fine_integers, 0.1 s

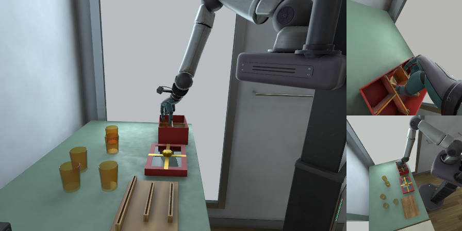R 564 60 888, 0 1 -100, 98 -20 0, 37, tips 16 11 124, 15 81 126, 6 45 63, -10 43 56, -22 42 51. Base. Camera -215 745 1210, 70 -66 -28, -68 -74 3
56417,5979,88811,-24310,-19813,-107,3713,1566,1056,12440,1489,8080,12555,631,4459,6311,-985,4301,5608,-2191,4201,5068,0,0,0

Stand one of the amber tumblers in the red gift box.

56452,5925,88824,-24301,-19816,-105,3976,1572,912,12439,1486,8324,12557,630,4461,6337,-996,4323,5605,-2140,4154,5095,-5,-2,0
